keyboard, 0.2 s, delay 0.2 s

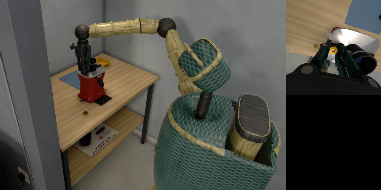R -286 757 1316, 0 100 0, 57 0 82, 22. Base. Camera 991, 6 57 82, 99 -10 0

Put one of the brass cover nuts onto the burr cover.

> e24 x8
